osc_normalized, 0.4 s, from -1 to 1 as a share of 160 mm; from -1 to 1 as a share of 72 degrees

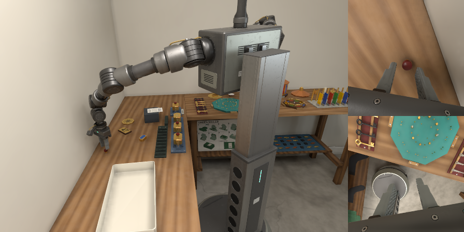R 440 -341 283, 0 0 -100, -1 -100 0, 40. L 436 635 49, 0 0 -100, 94 35 0, 38. Base. Camera -741 802 762, 79 -43 -43, -50 -87 -4

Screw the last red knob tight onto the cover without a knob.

[0.000, 0.000, 0.000, 0.000, 0.000, 0.000, 0.28, 0.016, 0.003, -0.091, -0.001, 0.000, -0.007, 0.32, 0.000, 0.000, 0.000]
